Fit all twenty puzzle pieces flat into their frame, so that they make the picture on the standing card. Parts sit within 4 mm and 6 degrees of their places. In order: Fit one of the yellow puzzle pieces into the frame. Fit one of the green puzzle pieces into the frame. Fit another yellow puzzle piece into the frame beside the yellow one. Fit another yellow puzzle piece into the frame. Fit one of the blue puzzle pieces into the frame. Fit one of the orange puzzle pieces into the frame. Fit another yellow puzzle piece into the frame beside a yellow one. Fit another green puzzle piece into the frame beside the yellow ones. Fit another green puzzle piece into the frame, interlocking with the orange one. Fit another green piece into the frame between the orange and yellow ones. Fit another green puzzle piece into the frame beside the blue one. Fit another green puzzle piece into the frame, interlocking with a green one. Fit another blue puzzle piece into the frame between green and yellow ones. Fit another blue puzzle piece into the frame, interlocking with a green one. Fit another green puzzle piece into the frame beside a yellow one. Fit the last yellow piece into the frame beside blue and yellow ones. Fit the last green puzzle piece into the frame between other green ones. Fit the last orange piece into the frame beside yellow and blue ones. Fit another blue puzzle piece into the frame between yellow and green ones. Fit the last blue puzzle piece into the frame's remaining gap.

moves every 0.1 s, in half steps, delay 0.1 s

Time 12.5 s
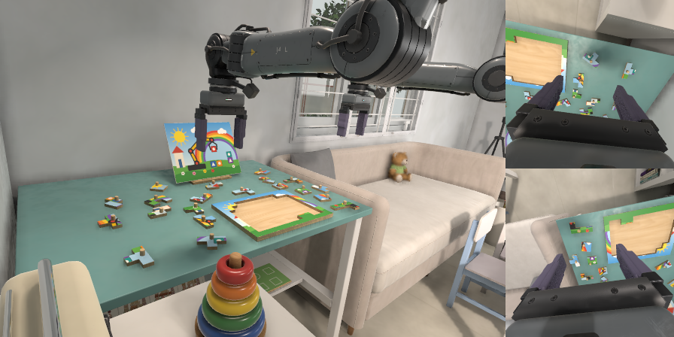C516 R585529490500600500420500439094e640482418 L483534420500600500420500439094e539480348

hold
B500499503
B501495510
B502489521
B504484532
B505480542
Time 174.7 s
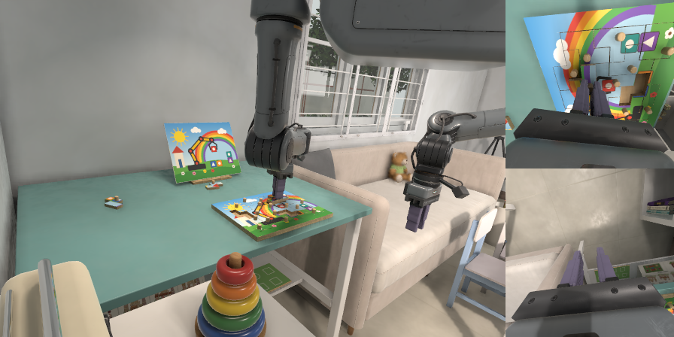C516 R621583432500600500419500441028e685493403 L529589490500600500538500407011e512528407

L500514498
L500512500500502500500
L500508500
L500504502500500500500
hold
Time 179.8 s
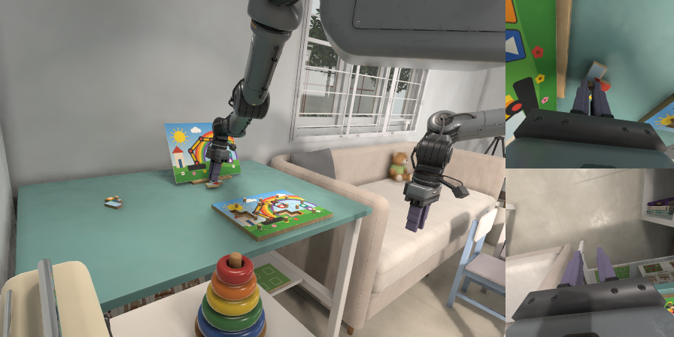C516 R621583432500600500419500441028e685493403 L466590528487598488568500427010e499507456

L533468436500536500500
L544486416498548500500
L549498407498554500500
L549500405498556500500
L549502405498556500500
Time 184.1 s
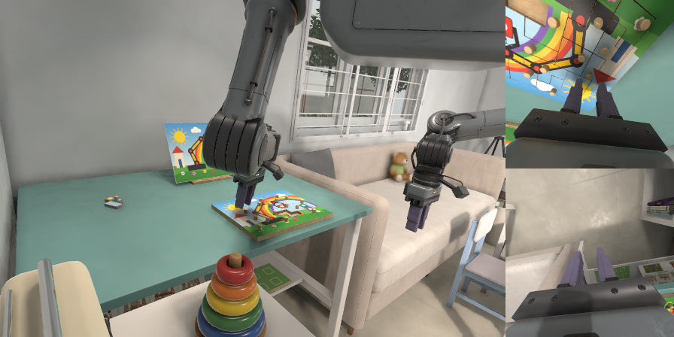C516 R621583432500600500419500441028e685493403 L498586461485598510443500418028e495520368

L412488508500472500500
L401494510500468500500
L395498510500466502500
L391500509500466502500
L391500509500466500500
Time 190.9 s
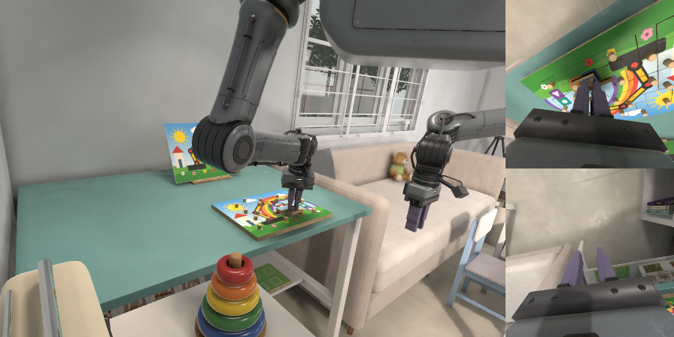C516 R621583432500600500419500441028e685493403 L540589466500598518400500501010e489523382

hold
hold
hold
hold
L498504500
L498508500
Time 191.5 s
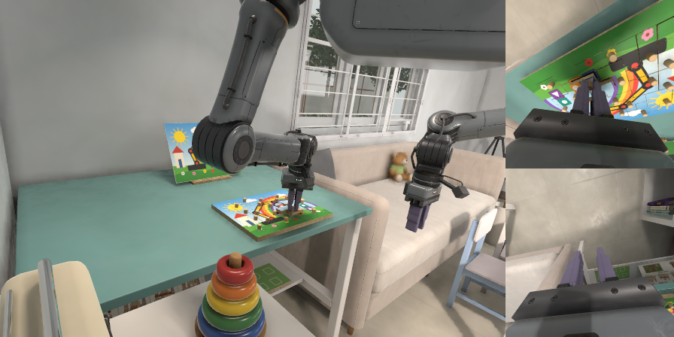C516 R621583432500600500419500441028e685493403 L540589466500598518400500501010e489523382

L499512498500502500500
L500514500
L500512500
L500508500
hold
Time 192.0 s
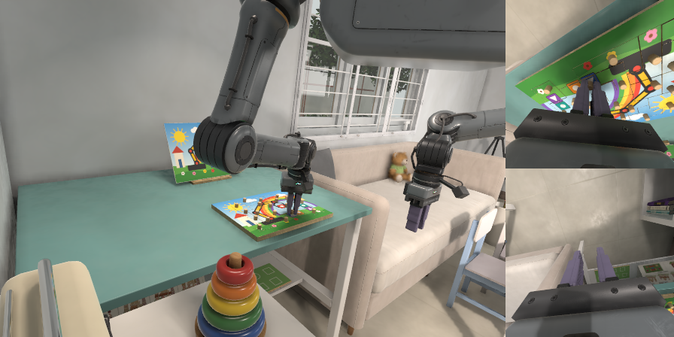C516 R621583432500600500419500441028e685493403 L540592466500598518400500502010e489523382

hold
hold
L500500500500500500518
hold
hold
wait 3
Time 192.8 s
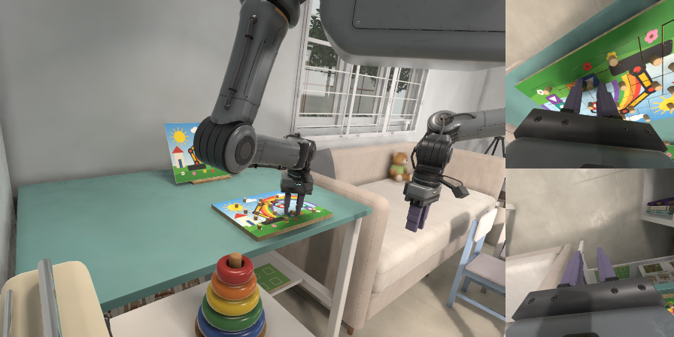C516 R621583432500600500419500441028e685493403 L540592465500598518400500502028e489523382

L500496500
L500490500
L500478500498498500500
L499464498494494499500
L497452495490490500500
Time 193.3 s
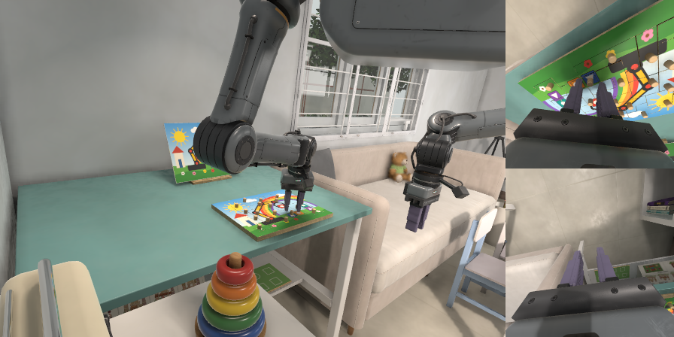C516 R621583432500600500419500441028e685493403 L540589465500599517400500501028e489523382

L498444491485486501500
L498440491484484500500
L497436493484484498500
L499444494486486499500e529508507
L499460494490492500500e519506506
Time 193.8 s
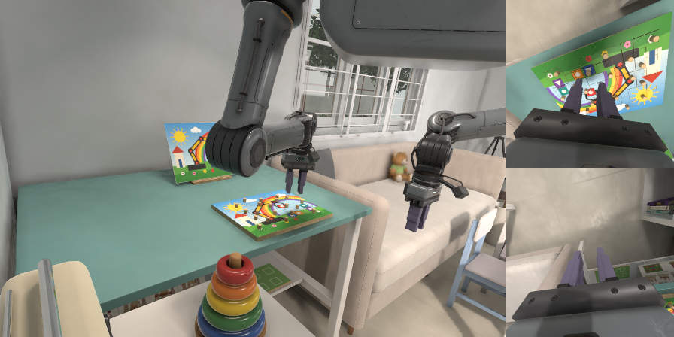C516 R621583432500600500419500441028e685493403 L539573463500600504401500487028e495524382

L499476498494496501500
L498488500
hold
hold
hold
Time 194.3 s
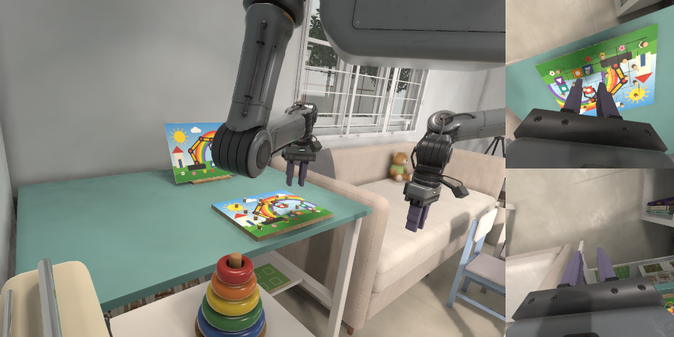C516 R621583432500600500419500441028e685493403 L539568463500600500401500484028e497525383

hold
hold
hold
hold
hold
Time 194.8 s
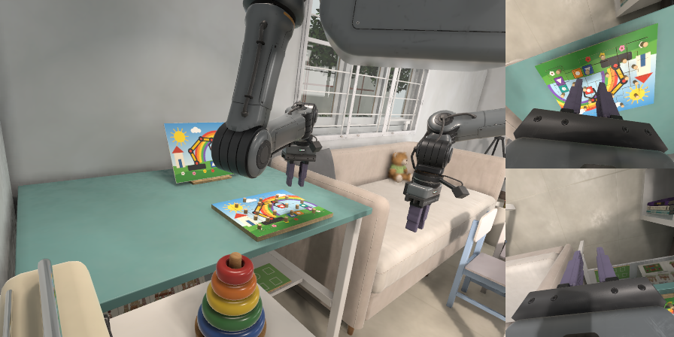C516 R621583432500600500419500441028e685493403 L539568463500600500401500484028e497525384

hold
hold
hold
hold
hold
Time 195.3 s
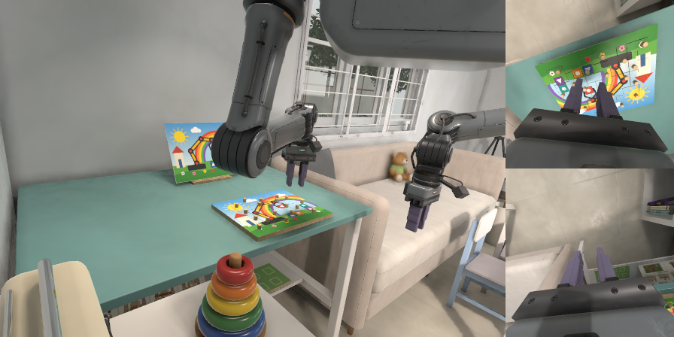C516 R621583432500600500419500441028e685493403 L539568463500600500401500484028e497525384

done
